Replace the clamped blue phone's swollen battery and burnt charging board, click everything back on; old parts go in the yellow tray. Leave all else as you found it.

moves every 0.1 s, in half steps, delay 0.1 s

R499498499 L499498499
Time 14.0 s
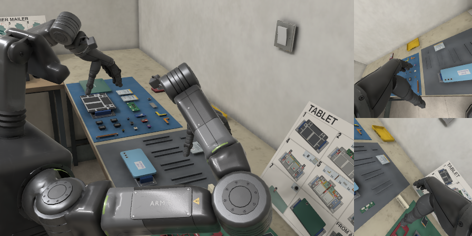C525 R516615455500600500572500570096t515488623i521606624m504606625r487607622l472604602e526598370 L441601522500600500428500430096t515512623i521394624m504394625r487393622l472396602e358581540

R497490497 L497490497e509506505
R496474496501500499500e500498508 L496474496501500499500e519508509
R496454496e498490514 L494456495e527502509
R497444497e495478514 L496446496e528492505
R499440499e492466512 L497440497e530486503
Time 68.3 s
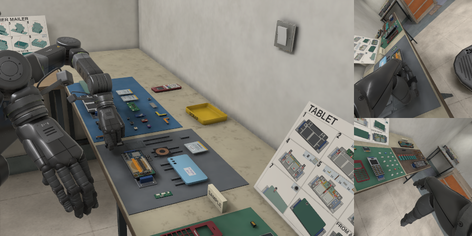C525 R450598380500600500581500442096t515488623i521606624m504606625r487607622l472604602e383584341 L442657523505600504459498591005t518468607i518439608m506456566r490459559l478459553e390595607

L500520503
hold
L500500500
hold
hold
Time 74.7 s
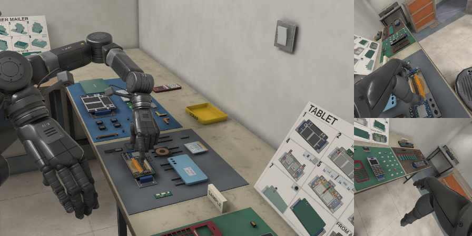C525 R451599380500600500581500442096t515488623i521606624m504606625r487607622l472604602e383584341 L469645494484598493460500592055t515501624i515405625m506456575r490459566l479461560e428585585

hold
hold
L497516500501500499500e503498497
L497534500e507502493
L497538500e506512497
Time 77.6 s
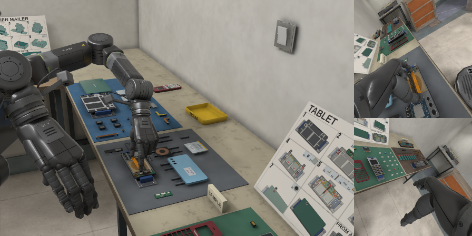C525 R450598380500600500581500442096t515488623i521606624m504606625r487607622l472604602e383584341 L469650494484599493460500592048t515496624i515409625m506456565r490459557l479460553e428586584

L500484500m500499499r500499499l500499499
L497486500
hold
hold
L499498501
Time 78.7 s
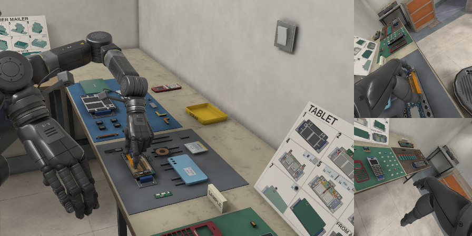C525 R451599380500600500581500442096t515488623i521606624m504606625r487607622l472604602e383584341 L463647491484599493460500592049t515496624i515409625m506455562r490458556l478458551e427584585

L437530474
L454544482
L473546491
L489536498
L497520500
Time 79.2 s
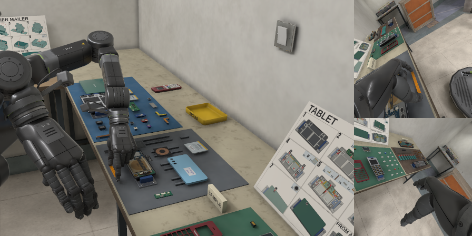C525 R450599380500600500581500442096t515488623i521606624m504606625r487607622l472604602e383584341 L452656487484599494460500592049t515496624i515409625m506455562r490458556l478458551e429584583

L499508501
hold
hold
hold
Lt501484500i501518500m500500501l500500501
L499496501t500493501i500509501m500501505r500502502l500500502
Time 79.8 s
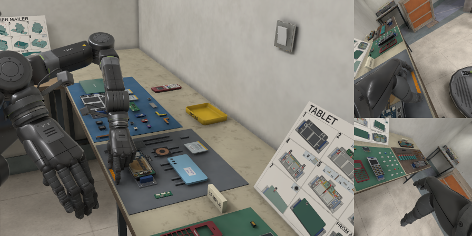C525 R450599380500600500581500442096t515488623i521606624m504606625r487607622l472604602e383584341 L452658487484599493460500592049t515496624i515409625m506455563r490458556l478458551e429585583

L499494501t500503501i500499501m500502508r500501505l501503505
L499492501t500506500i500494500m500500506r500502509l501503507
L499490501t500506499i500493499m500500506
L499486501i500495499m500500505l500500504
L499482501i500499500r500500502
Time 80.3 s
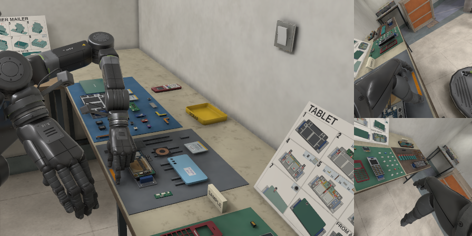C525 R450599380500600500581500442096t515488623i521606624m504606625r487607622l472604602e383584341 L452657487484599493460500592056t515502625i515404625m506456572r490460565l479461558e429585583

L497482500
L497486500
Lt500499500
hold
hold
L506480503
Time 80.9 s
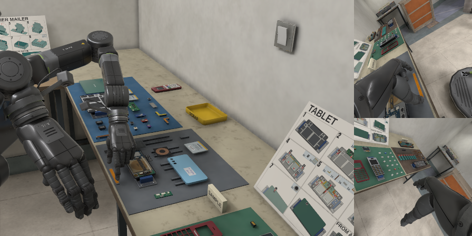C525 R450599380500600500581500442096t515488623i521606624m504606625r487607622l472604602e383584341 L451654487484599493460500592056t515502624i515404625m506457574r490460566l478461560e428584584

L517464508
L540456518e492488506
L562464528e496492502
L575474531
L575484531
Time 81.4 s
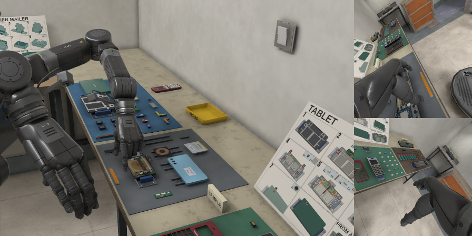C525 R450598380500600500581500442096t515488623i521606624m504606625r487607622l472604602e383584341 L459647490484599493460500592056t515502624i515404625m506457574r490460566l478461560e427582585

L559492528
L542492520
L520496511
L507496504
hold
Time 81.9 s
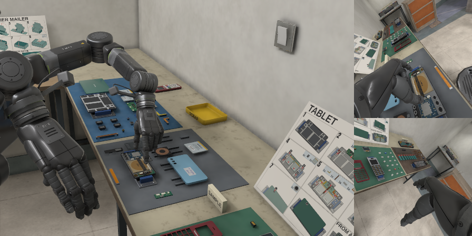C525 R451599380500600500581500442096t515488623i521606624m504606625r487607622l472604602e383583341 L472645495484598493460500592056t515502624i515404625m506457574r490460566l478461560e428584584

hold
hold
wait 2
L497518500
L496536502
L496538502
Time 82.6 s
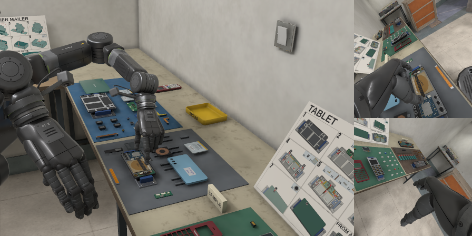C525 R450599380500600500581500442096t515488623i521606624m504606625r487607622l472604602e383583341 L472647495484599493460500592056t515502624i515404625m506457574r490460566l478461560e428585584

L499526501
L499516501
L499510501
L497506500
hold
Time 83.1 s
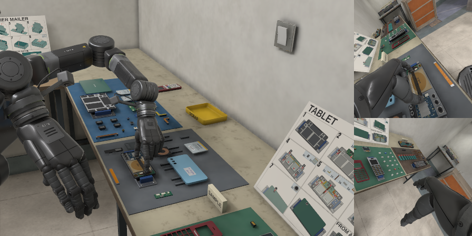C525 R451599380500600500581500442096t515488623i521606624m504606625r487607622l472604602e383583341 L473652495484599493460500592056t515502624i515404625m506457574r490460566l478461560e429588584

hold
Lt500496500i500502500
Lt500493500i500505500
hold
Lt500493500i500506500
Li500506500
Li500506500
Lt500491501i500507501m500500499r500500499l501500499
Lt501484500i501513501m500500497r500500497l501500497
Lt501479499i501519500
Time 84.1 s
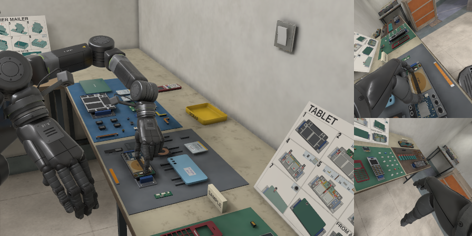C525 R450599380500600500581500442096t515488623i521606624m504606625r487607622l472604602e383583341 L472653495485599493460500592048t515497624i515409625m506457574r490460566l479461560e429588584

L499500501t501479499m500500497r500500497e503496497
L497498500m500500497r500500497l500500498e501492499
L497494500m500500497l500500498
L497492500m500500497r500500497l501500498
L497490500m500500497r500500497l501499498
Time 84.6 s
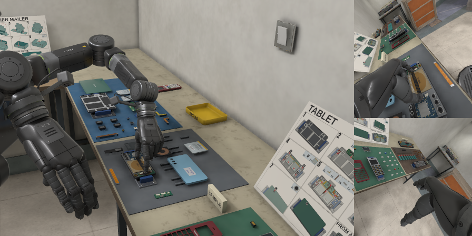C525 R451599380500600500581500442096t515488623i521606624m504606625r487607622l472604602e383584341 L472652495484599493460500592048t515496624i515409625m506457569r490460561l479461556e429587583

L497488500
L499488501m500500497r500499498l500500498
L499486501
L499484501m500500497r500499498l500500498
L499482501
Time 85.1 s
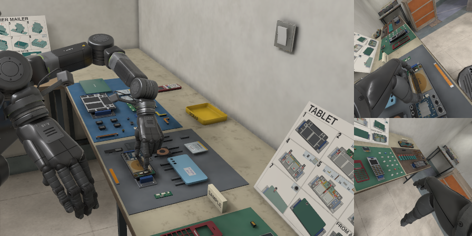C525 R450599380500600500581500442096t515488623i521606624m504606625r487607622l472604602e383584341 L472650495484599493460500592048t515496624i515409625m506456565r491460558l479460553e429586584

L499486501
Lm500498499r499499499l500499499
hold
hold
L483496495r500498499l500499500
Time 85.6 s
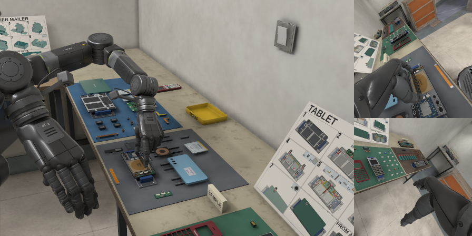C525 R451599380500600500581500442096t515488623i521606624m504606625r487607622l472604602e383584341 L472648495484599493460500592049t515496624i515409625m506455562r490459556l478459551e429586584

L466494487
L444496478
L433502473e494486503
L431520474e499488499
L443536477
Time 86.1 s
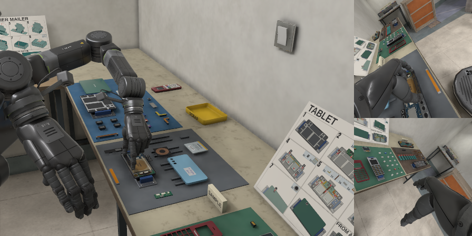C525 R450599380500600500581500442096t515488623i521606624m504606625r487607622l472604602e383584341 L461648491485599493460500592049t515496624i515409625m506455562r490457556l478458551e427584585

L461544486
L481542494
L493528499
L497516500
hold
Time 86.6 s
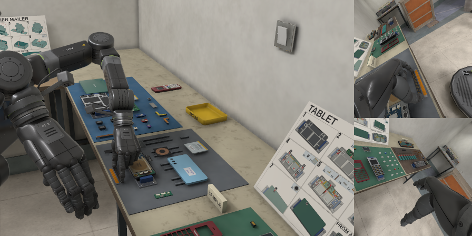C525 R451599380500600500581500442096t515488623i521606624m504606625r487607622l472604602e383584341 L455657488484599493460500592049t515496624i515409625m506455562r490457556l478458551e429585583

hold
hold
Lt501482500i501517500m500501501r500500501
L499496501t500491501i500508501m500501505r500500503l500501501
L499494501t500502501i500498501m500500507r500501505l501501504
L499492501t500506500i500495500m500501510r500502505l501502505
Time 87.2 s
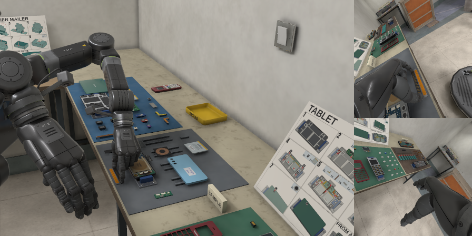C525 R450599380500600500581500442096t515488623i521606624m504606625r487607622l472604602e383584341 L455658488484599493460500592048t515496625i515409626m506456565r490457557l478459552e429586583

L499490501t500508499i500494499r500501504
L499486501t500505499i500496499
L499482501i500499500r500500502l500500502
L499482501r500500502
L499488501r500500502l500500502
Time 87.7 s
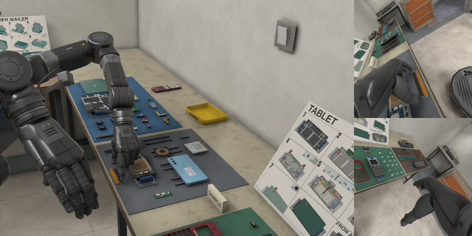C525 R450599380500600500581500442096t515488623i521606624m504606625r487607622l472604602e383584341 L455655488484599493460500592057t515502624i515404625m506456574r490459563l479460557e428585584

Lr500500502l500500502
hold
Lr500501501
Lr500501501l501501501
L501488501
L507470504
L527458512e494488503
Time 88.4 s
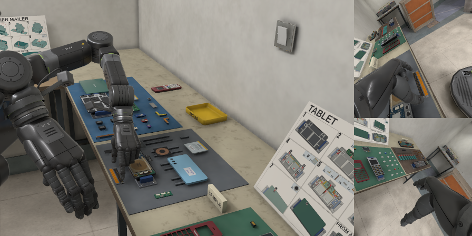C525 R450599380500600500581500442096t515488623i521606624m504606625r487607622l472604602e383584341 L455654488484599493460500592057t515502624i515404626m506456574r490460566l479461560e428584584

L552458524e496490502
L572468531
L578478534
L569490529
L553492522
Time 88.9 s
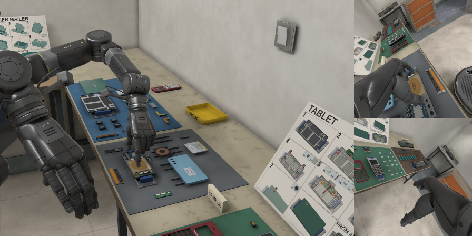C525 R450598380500600500581500442096t515488623i521606624m504606625r487607622l472604602e383584341 L468645494484599493460500592057t515502624i515404626m506456574r490460566l479461560e428584584

L532494513
hold
hold
hold
L499498501
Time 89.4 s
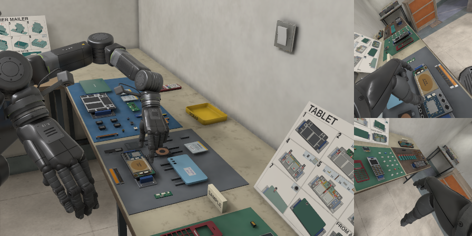C525 R450599380500600500581500442096t515488623i521606624m504606625r487607622l472604602e383584341 L476644497484599493460500592057t515502624i515404626m506456574r490460566l479461560e429585583

hold
hold
hold
L497516503
L497534503e501512501
L497538503e503512500
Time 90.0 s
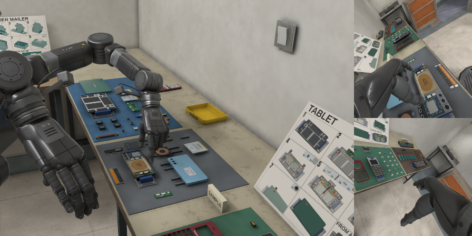C525 R450599380500600500581500442096t515488623i521606624m504606625r487607622l472604602e383584341 L476645497484599493460500592057t515502624i515404626m506456574r490460566l479461560e429586583

L499526501e503506497
L500514500
L499510501
L497508500
hold
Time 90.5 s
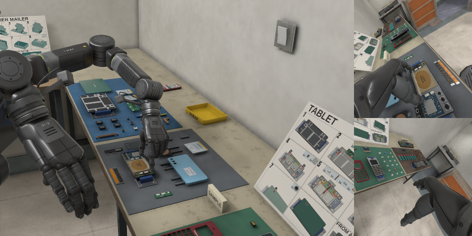C525 R450599380500600500581500442096t515488623i521606624m504606625r487607622l472604602e383583341 L476652497484599493460500592057t515502624i515404626m506456574r490460566l479461560e430588583

L499500501
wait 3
Lt500493501i500505500
Li500510500
Lt500494500
Li500505500
